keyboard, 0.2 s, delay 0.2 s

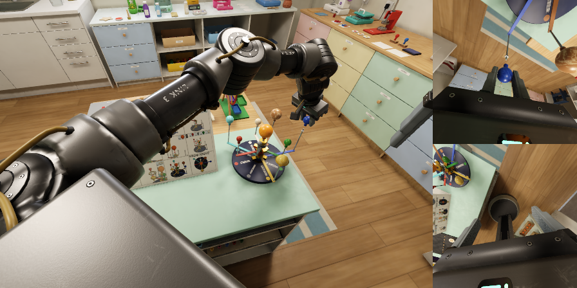R 327 212 167, 0 100 0, 81 0 -59, 110. L 344 478 552, 34 92 22, -53 0 84, 30. Base. Head 36 48. Camera 683, 0 74 67, 100 0 0

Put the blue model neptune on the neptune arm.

L> f3 s1 x10
